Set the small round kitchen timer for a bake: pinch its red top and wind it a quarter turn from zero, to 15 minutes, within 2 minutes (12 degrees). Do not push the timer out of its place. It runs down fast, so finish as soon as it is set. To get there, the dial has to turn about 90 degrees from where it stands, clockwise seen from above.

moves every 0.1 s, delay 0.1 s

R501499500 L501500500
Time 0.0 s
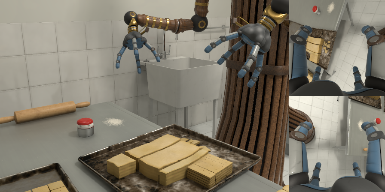C516 R490566630513580442401514497195t500390679i609500679m500609679r391500679e582518693 L579553514438579499494496600195t500610679i610500679m500390679r390500679e683514599

R499496493501499503500t500506500i494500500m500494500r506500500
R495490482502499508500t500512500i489500500m500489500r511500500
R491483469504498514500t500511500i489500500m500489500r511500500
R487478457506497518500t500509500i489500500m500489500r511500500 L502499500
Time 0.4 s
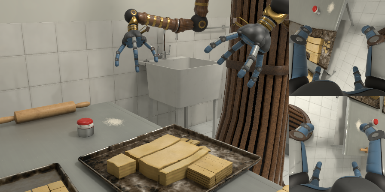C516 R488564624507583444400506496182t500399679i601500679m500601679r399500679e582518692 L579553514438579499494496600195t500610679i610500679m500390679r390500679e683514598

R485474449506495519500t500506500i489500500m500489500r511500500
R484473448505494518500t500505500i489500500m500489500r511500500
R483474448504494515500t500505500i489500500m500489500r511500500
R483474448503494513500t500507500i489500500m500489500r511500500
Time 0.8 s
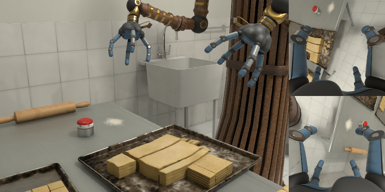C516 R479553603489587452403480486161t500408679i588500679m500588679r412500679e580519680 L580553514438579499494496600195t500610679i610500679m500390679r390500679e683514598

R483474451503493510500t500508500i489500500m500489500r511500500
R483475454502493507500t500508500i489500500m500489500r511500500
R483476454501493505500t500508500i489500500m500489500r511500500e489483435
R482475452501492504500t500509500i489500500m500489500r511500500
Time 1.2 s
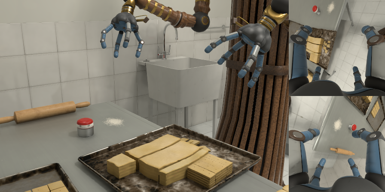C516 R470542581483587453408469475139t500417679i575500679m500575679r425500679e576516651 L580553514438579499494496600195t500610679i610500679m500390679r390500679e683514599

R482474450501490502500t500509500i488500500m500488500r512500500
R481473450500490501500t500509500i488500500m500488500r512500500
R481473451500490500500t500509500i488500500m500488500r512500500
R481473451500490499500t500511500i494500500m500494500r505500500
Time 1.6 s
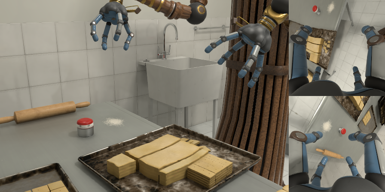C516 R461531558489587451414467461114t500428679i562500679m500562679r438500679e565504625 L580553514438579499494496600195t500610679i610500679m500390679r390500679e683514599

R481473452499490499500t500512500i495500500m500495500r505500500e467461459
R482474452499490500500t500512500
R482474451499490500500t500506498i488500497m500488497r512500497
R482473451500490500500t500502500i499500500m500499500r502500500
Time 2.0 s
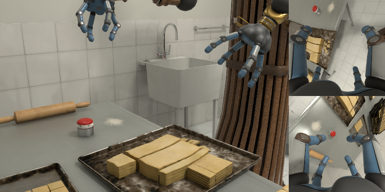C516 R452520536499587450421469447094t500442679i555500679m500555679r444500679e550487608 L580553514438579499494496600195t500610679i610500679m500390679r390500679e683514599

R482474454500490501500t500502500i501500500m500501500r499500500
R484477459499491502500
R488481465498492503500
R491484472498493503500t500501500
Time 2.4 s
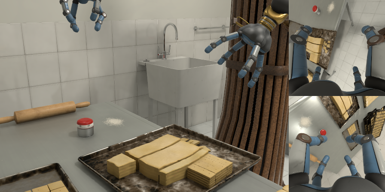C516 R444510516506587451431468435090t500445679i554500679m500554679r446500679e533467599 L580553514438579499494496600195t500610679i610500679m500390679r390500679e683514599

R493487479499494503500
R495490485499496502500
R497494490499498501500
hold
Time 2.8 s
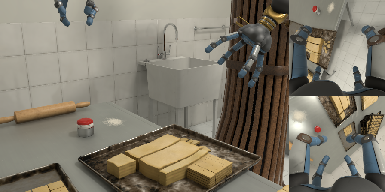C516 R440505506507587451437466430090t500445679i554500679m500554679r445500679e524454597 L580553514438579499494496600195t500610679i610500679m500390679r390500679e683514599

R501499501499500501500
R502499502
hold
R501500502 L500500502
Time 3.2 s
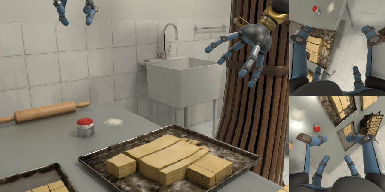C516 R440504506506587451438465430090t500445679i554500679m500554679r445500679e524453596 L580553514438579499494496600195t500610679i610500679m500390679r390500679e683514599

R501503502 L500502502
R500506502e497501499 L500506501e498508498
R500509502e497506499 L500510501e498514497
R501513502e497511500 L500513501e498517498
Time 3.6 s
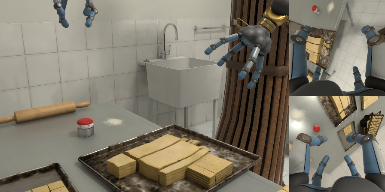C516 R440507506506587451438465430090t500445679i554500679m500554679r445500679e524453596 L580556514438579499494496600195t500610679i610500679m500390679r390500679e683515599

R501515502e496514501 L501516501e498518498
R501519502e496516501 L501520502e498520498
R501522502e496517501 L500523502e498521498
R501524502e496517502 L500524501e498521498
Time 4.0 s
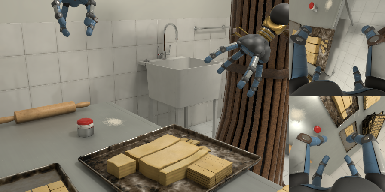C516 R440515506506587451438465430090t500445679i554500679m500554679r445500679e524461596 L580564514438579499494496600195t500610679i610500679m500390679r390500679e683523599

R501521502e496516501 L501521501e498521498
R501519502e496516501 L501519501e498521498
R501518502e496516501 L500519502e498521498
R501519502e496516501 L500519502e498521498
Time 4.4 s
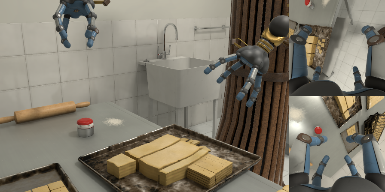C516 R440525506506587451438465430090t500445679i554500679m500554679r445500679e524470596 L580574514438579499494496600195t500610679i610500679m500390679r390500679e683532599

R501518502e496516501 L501518501e498521498
R501518502e496516501 L501518501e498521498
R500518502e496516500 L500518501e498521498
R500519502e496516500 L500520501e498521498
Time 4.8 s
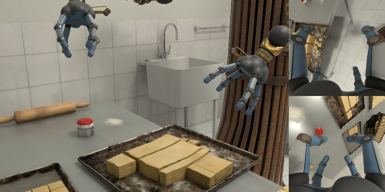C516 R440534506506587451438465430090t500445679i554500679m500554679r445500679e524479596 L580583514438579499494496600195t500610679i610500679m500390679r390500679e683540599

R501518502e497516501 L500519501e498521498
R501518502e497516501 L500518502e498521498
R501519502e496517501 L500519502e498521498
R501519502e496517501 L501520501e498521498
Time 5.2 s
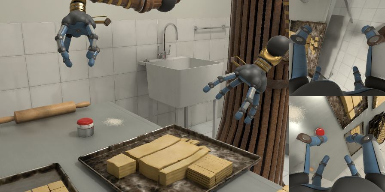C516 R440543506506587451438465430090t500445679i554500679m500554679r445500679e524488596 L580592514438579499494496600195t500610679i610500679m500390679r390500679e683550599

R501518502e497516500 L501519501e498521498
R501519502e497516500 L500519501e498521498
R501519501e496516501 L500519501e498521498
R501518501e496516501 L500518501e498521498
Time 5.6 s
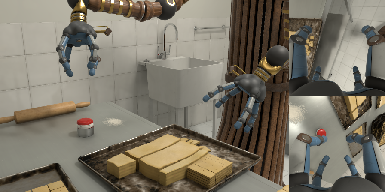C516 R440552506506587451438465430090t500445679i554500679m500554679r445500679e524497596 L580601514438579499494496600195t500610679i610500679m500390679r390500679e683559599

R500519502e496516501 L501519501e499521498
R500520502e496517501 L501520501e499521498
R501519502e497517501 L500519502e498521498
R501518502e497517501 L500519501e498521498
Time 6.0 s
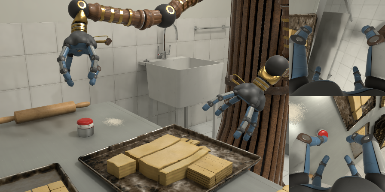C516 R440561506506587451438465430090t500445679i554500679m500554679r445500679e524506596 L580610514438579499494496600195t500610679i610500679m500390679r390500679e683568599

R501518502e497517501 L500519501e498521498
R501519502e497516501 L500519501e498521498
R501519502e497516501 L501519501e498520498
R501518501e497516501 L501518501e499520498
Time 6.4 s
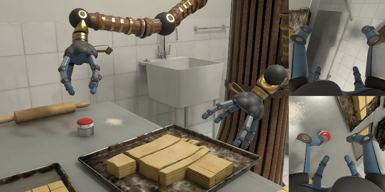C516 R440570506506587451438465430090t500445679i554500679m500554679r445500679e524515596 L580619514438579499494496600195t500610679i610500679m500390679r390500679e683577599

R500518502e496516501 L500518501e499521498
R500518502e496516500 L500519501e498521498
R501519502e497517500 L500519501e498521499
R501519501e497517501 L500519501e498521499
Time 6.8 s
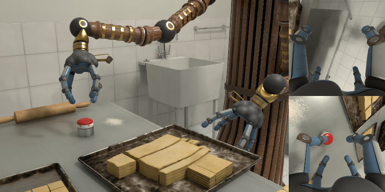C516 R440579506506587451438465430090t500445679i554500679m500554679r445500679e524524596 L580628514438579499494496600195t500610679i610500679m500390679r390500679e683585599

R501517501e497517501 L501518501e498521498
R501514502e497516500 L501515501e498521498
R501510502e497512499 L500510501e498518498
R500506501e497506500 L500506501e498511498
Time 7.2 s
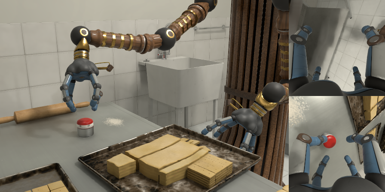C516 R440587506506587451438465430090t500445679i554500679m500554679r445500679e524533596 L580635514438579499494496600195t500610679i610500679m500390679r390500679e683594599

R500502501 L500503501e499505498
hold
hold
R501502502t500501500i499500500m500499500r501500500
R502513503501500500500t500505500i495500500m500495500r505500500
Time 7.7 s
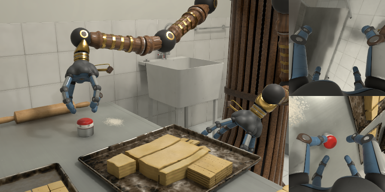C516 R440588506506587451438465430090t500445679i554500679m500554679r445500679e524535596 L580637514438579499494496600195t500610679i610500679m500390679r390500679e683597599

R503524504502500500500
R503525504503500500500t500505500i495500500m500495500r505500500
R502520503t500505500i495500500m500495500r505500500
R502514502501500501500t500505500i495500500m500495500r505500500
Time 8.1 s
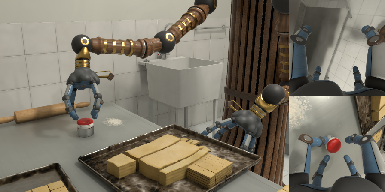C516 R441596506507588453438467429080t500450679i550500679m500550679r450500679e523537597 L580637514438579499494496600195t500610679i610500679m500390679r390500679e683597599

R501510502501501501500t500505500i495500500m500495500r505500500 L501500502
R501505502t500505500i495500500m500495500r505500500
R501501502500500500500t500505500i495500500m500495500r505500500
Rt500505500i495500500m500495500r505500500
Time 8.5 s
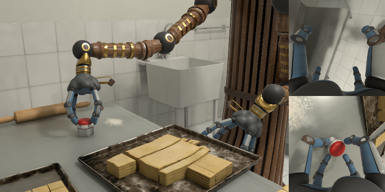C516 R441601507506589455438468429068t500456679i544500679m500544679r456500679e523538598 L580637514438579499494496600195t500610679i610500679m500390679r390500679e683597599

Rt500505500i495500500m500495500r505500500
Rt500505500i495500500m500495500r505500500
Rt500502500i495500500m500495500r505500500
R501499501i499500500m500499500r501500500
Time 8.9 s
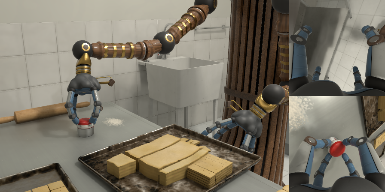C516 R441601507506589455438468429057t500462679i539500679m500539679r461500679e523538598 L580637514438579499494496600195t500610679i610500679m500390679r390500679e683597599

Rt500506497i492500496m500491496r508500496
Rt500512495i484500493m500484493r516500493
Rt500515493i479500490m500479490r521500490
Ri481500492r520500492
Rm500481492
Rt500511496i489499496m498488496r515499494
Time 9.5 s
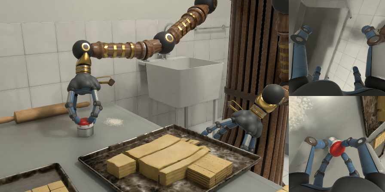C516 R441601506506589454438467429051t500464678i534501677m501535677r463501678e523537598 L580637514438579499494496600195t500610679i610500679m500390679r390500679e683597599

Ri489498496
hold
Rt500506497i495498498m497494498r510498496
R501501502t500504499i499498500m497498500r506498498
R501504502
R501506502
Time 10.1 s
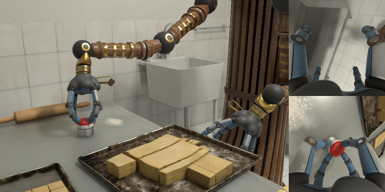C516 R441601507506589454438467429052t500463678i534501677m501535677r463500678e523538598 L580637514438579499494496600195t500610679i610500679m500390679r390500679e683597599

R502507501501504500500t500506497i498497500
R502506501501510500500m497498499r507499497
R504506501501515500500
R504506501501519500500m496498500
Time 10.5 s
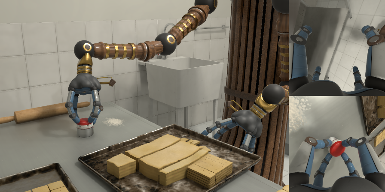C516 R441601507502588453433467434052t500463679i535500677m501535677r463500678e526540598 L580637514438579499494496600195t500610679i610500679m500390679r390500679e683597599

R504506500502525500500
R505506500502529500500
R505506500501531500500e529513492
R505506499501531500500
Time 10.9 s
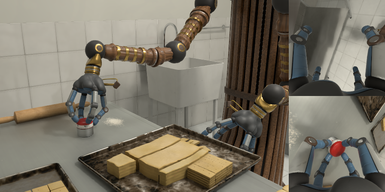C516 R442601507486588456414467462052t500464678i535501677m501535677r463500678e538550596 L580637514438579499494496600195t500610679i610500679m500390679r390500679e683597599

R504506499502531500500i499497500r508498497
R503506499502532499500
R503506499501532499500
R503506499501531500500
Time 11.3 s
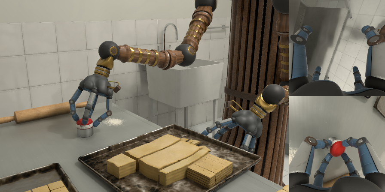C516 R442601506467588467406467506052t500464678i535500677m501535677r463500678e548552592 L580637514438579499494496600195t500610679i610500679m500390679r390500679e683597599

R502506499501531499500
R502506499501531499500
R502506499501527499500
R501505500501522499500
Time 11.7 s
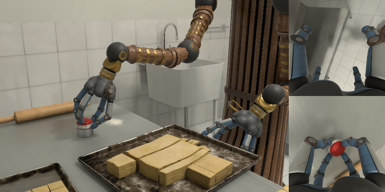C516 R443601505455588486419467549052t500464678i535500677m501535677r463500678e550546587 L580637514438579499494496600195t500610679i610500679m500390679r390500679e683597599

R501505501501517499500
R500505502501512498500
R500505503500506498500
hold
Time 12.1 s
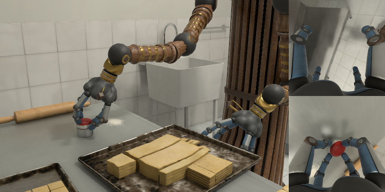C516 R443601505453588499435466568052t500464678i535500677m501535678r463500678e545537584 L580637514438579499494496600195t500610679i610500679m500390679r390500679e683597599

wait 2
R501505503t500503499i499499500m498499500r504499499
R501503503t500501500i499500500m500499500r501500500
R501502503t500499500i501500500m500501500r499500500
R500499503t500498500i502500500m500502500r498500500
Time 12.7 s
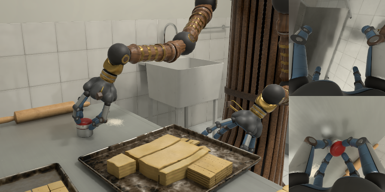C516 R443601505453588499436466569053t500463678i536501677m502536678r463500678e545537584 L580637514438579499494496600195t500610679i610500679m500390679r390500679e683597599

R500493503t500497500i503500500m499503500r497500500
R500486503t500497500i503500500m499504500r497500500
R502474504t500491500i510500501m499510501r491500500
R504466506498500500500t500486500i515500501m499515501r486500500
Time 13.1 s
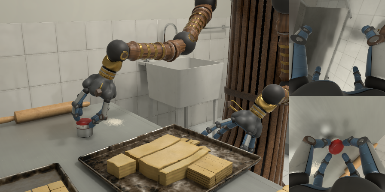C516 R443597505454589499435467569060t500459678i539501677m501539678r460500678e546537584 L580637514438579499494496600195t500610679i610500679m500390679r390500679e683597599

R508463511496500500500t500486500i515500501m499515501r486500500e519508496
R512463516495499499500
R514466520494499500500
R515472522493499500500m500502500
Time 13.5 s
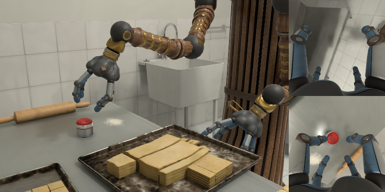C516 R447581510454588492434472570090t500445679i554501678m500554679r446500678e555542582 L580637514438579499494496600195t500610679i610500679m500390679r390500679e683597599

R513480518494499499500r499500500
R509487514496499499500
R505494509498500500500
hold
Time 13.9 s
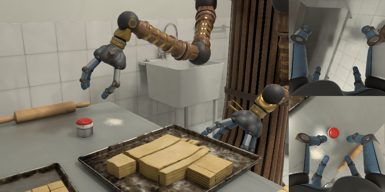C516 R452573516454587483433478571092t500444679i555501678m500555679r445500678e563549584 L580637514438579499494496600195t500610679i610500679m500390679r390500679e683597599

hold
hold
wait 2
R500498502
R501498503
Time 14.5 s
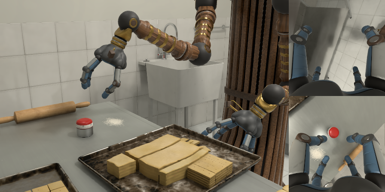C516 R452573516454587483433478571092t500444679i555501678m500555679r445500678e564550584 L580637514438579499494496600195t500610679i610500679m500390679r390500679e683597599

hold
hold
hold
hold
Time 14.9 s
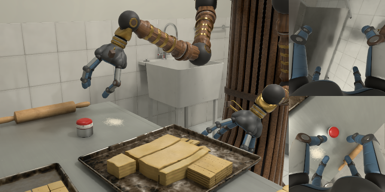C516 R453573517454587483433478571092t500444679i555501678m500555679r445500678e564550584 L580637514438579499494496600195t500610679i610500679m500390679r390500679e683597599

hold
hold
hold
hold
